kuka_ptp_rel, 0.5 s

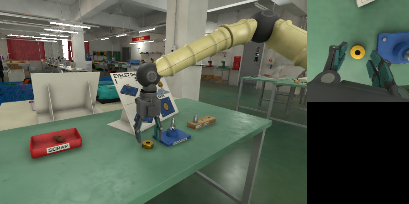R joints 127 19 48 95 -53 -65 -90, 767 -28 47, -1 0 -100, -59 -81 1, 63. Torso joints 455. Base. Camera 417 430 334, 56 -78 -26, -81 -59 3

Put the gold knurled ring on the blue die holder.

PTP_REL {A1 -1.55, A2 -0.21, A3 -0.83, A4 0.77, A5 -1.48, A6 2.13, A7 0.91}
SET_torso({t1 1.1})
